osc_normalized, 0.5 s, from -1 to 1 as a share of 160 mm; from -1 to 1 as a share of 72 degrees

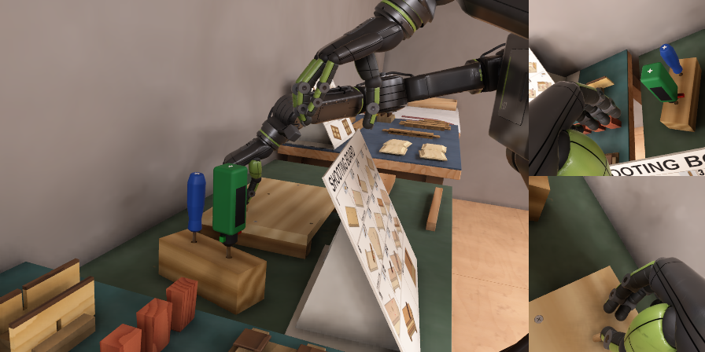R 640 84 81, 1 -1 -100, 93 36 0, 13, tips 15 34 123, 24 62 125, 6 62 125, -10 40 66, -21 39 60. L 436 398 322, 1 0 -100, -98 -20 -1, 73, tips 15 -3 124, 21 -91 125, 4 -91 125, -12 -91 122, -27 -89 109. Base. Camera 414 1060 408, 17 -95 -26, -98 -19 7

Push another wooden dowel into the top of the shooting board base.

[-0.005, 0.004, 0.076, 0.003, 0.000, 0.002, 0.62, 0.002, -0.017, 0.007, 0.000, 0.000, 0.000, 0.000, 0.000, 0.000, 0.000, 0.000, 0.000, 0.000, 0.000, 0.000, 0.007, 0.002, -0.003, 0.000, 0.000, 0.000, -0.52, 0.000, 0.000, 0.000, 0.000, 0.000, 0.000, 0.000, 0.000, 0.000, 0.000, 0.000, 0.000, 0.000, 0.000, 0.000, 0.000, 0.000, 0.000]
